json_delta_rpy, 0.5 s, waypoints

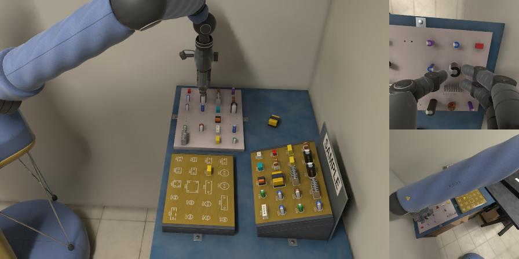R 700 -488 70, 3 2 -100, 77 64 4, 23, tips 0 -24 176, 15 22 178, -15 22 178. Base. Camera -195 -1270 928, 55 50 -67, 68 -73 0

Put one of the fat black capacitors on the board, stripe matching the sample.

{"arm": {"position": {"x": 0.6, "y": -0.8, "z": -30.8}, "rotation": {"roll": 0.0, "pitch": 0.0, "yaw": 0.1}, "thumb": {"thumb_x": 0.0, "thumb_y": 0.7, "thumb_z": -0.2}, "index": {"index_x": 0.0, "index_y": 0.1, "index_z": -0.1}, "middle": {"middle_x": 0.0, "middle_y": -0.6, "middle_z": 0.0}}, "base": {"forward": -0.1, "left": 0.1, "turn_left": 0.0}}
